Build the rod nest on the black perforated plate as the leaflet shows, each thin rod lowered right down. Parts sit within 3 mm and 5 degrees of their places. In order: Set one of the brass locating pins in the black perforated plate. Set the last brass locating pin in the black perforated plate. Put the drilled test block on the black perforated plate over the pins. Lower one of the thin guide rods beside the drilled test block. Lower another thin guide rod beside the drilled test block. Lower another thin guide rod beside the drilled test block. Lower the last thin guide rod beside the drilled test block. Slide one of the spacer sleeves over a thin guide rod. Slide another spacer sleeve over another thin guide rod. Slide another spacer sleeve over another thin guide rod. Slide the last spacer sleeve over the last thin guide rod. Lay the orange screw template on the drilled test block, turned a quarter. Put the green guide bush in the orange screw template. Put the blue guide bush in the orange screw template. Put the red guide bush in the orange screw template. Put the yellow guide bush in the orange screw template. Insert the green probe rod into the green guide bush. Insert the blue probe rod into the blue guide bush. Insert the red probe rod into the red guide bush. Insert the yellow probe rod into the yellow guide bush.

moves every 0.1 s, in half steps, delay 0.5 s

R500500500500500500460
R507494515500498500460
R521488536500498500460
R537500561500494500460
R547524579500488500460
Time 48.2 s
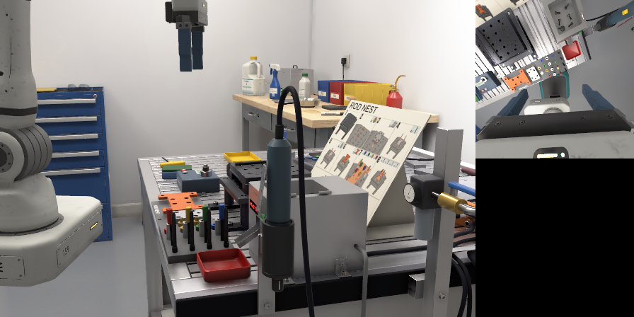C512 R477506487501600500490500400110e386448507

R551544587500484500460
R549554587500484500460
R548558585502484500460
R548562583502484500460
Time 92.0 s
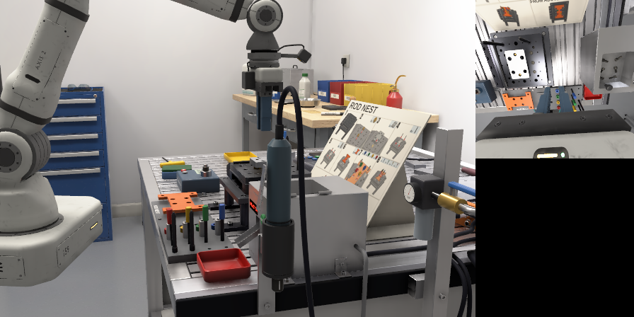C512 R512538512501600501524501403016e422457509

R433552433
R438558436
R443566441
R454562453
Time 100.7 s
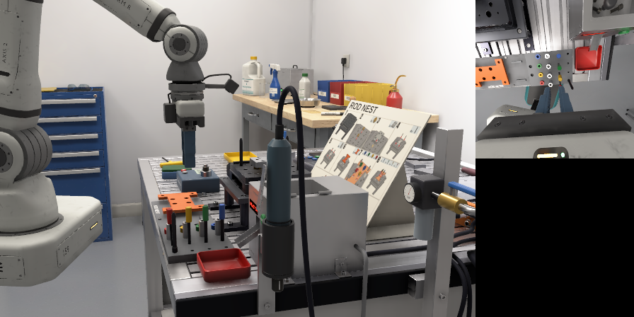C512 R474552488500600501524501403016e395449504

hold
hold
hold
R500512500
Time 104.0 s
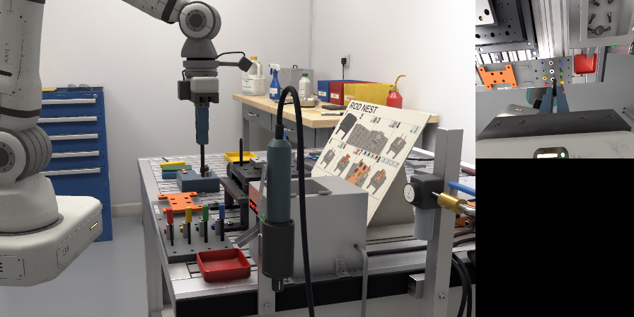C512 R480542492500600500524500403007e395449505

R554532576
R539540553
R521540528
R507524511
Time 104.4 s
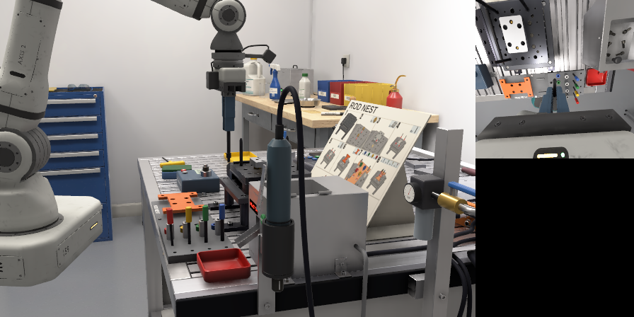C512 R495538513500600500524500403007e405451508

hold
hold
hold
R500504498
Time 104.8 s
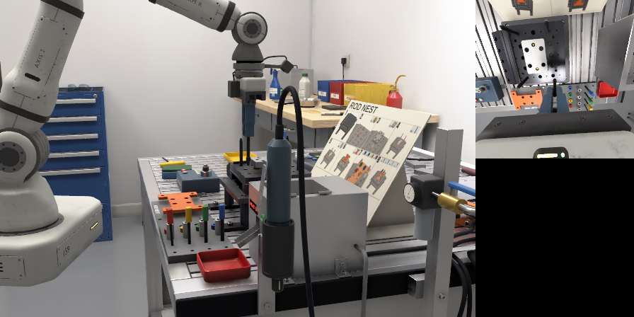C512 R505545527500600500524500403007e418455513

R500510500
R500512500
R500510500
R500510500
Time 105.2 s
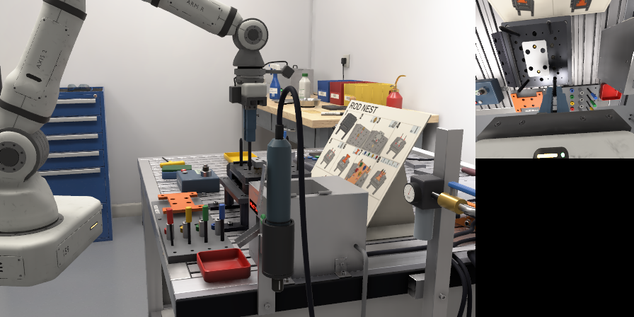C512 R505547527500600501524501403007e419456514

R500512500
R500516500
R498518500
R500516500
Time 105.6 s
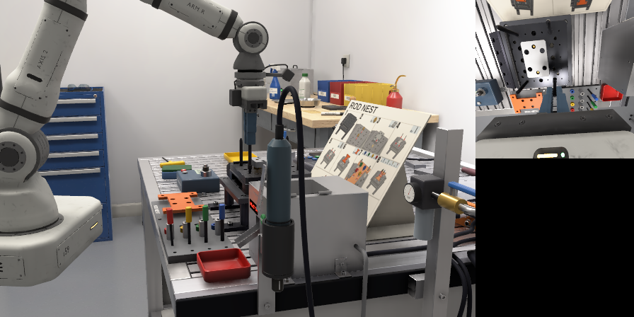C512 R505549527500600501524501403007e420456514

R500512500
hold
hold
R500502500500500500510
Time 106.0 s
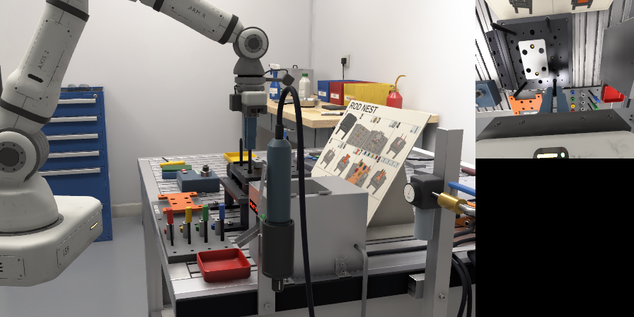C512 R505552527500600501524500403007e421456514

R500502500500500500509
hold
hold
R500494500
R498468499
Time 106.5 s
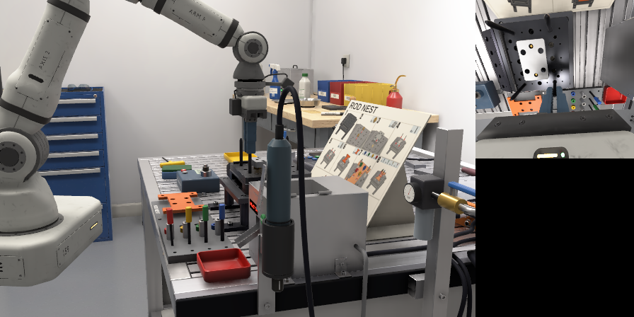C512 R505554527500600501524500403007e422457514

R497440495500500500505
R486426475
R473436455
R463484437
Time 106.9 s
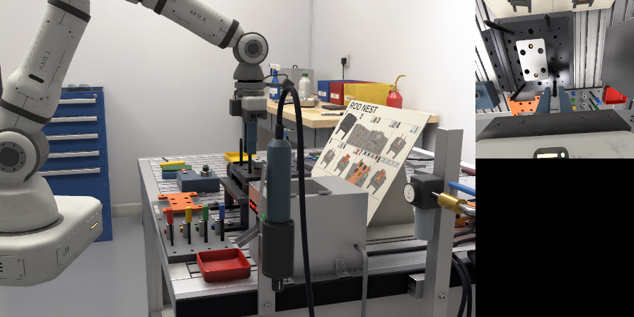C512 R505554527500600501524500403016e422457514

R459538427
R461572429
R465582436
R469588444
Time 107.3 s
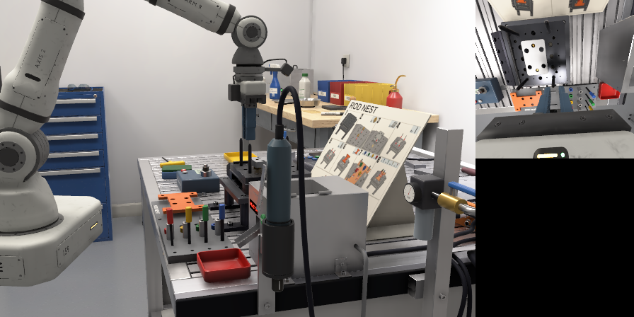C512 R505546526500600501524500403016e417455513

R472594449
R476596456
R479594464
R486576475
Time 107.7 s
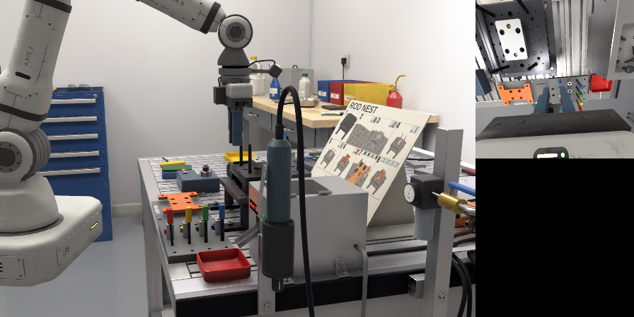C512 R496548511500600501524501403021e411452509

R493554487
R497528497
hold
hold
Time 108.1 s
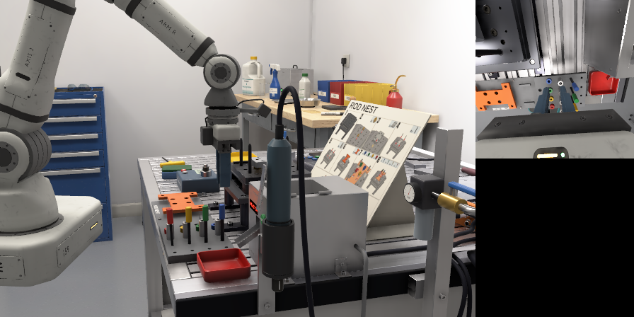C512 R490568500500600501524501403021e416454505

hold
hold
R500510500
R498522500
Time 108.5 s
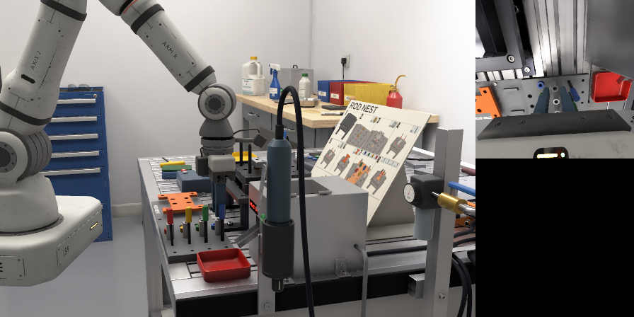C512 R488581496500600500524500403021e422457503

R498528500
R500524500
R500518500
R500510500
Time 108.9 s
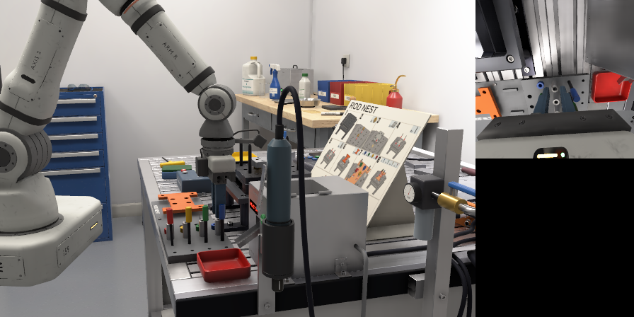C512 R488581496500600500524500403021e422457503

hold
hold
R500500500500500500479
hold
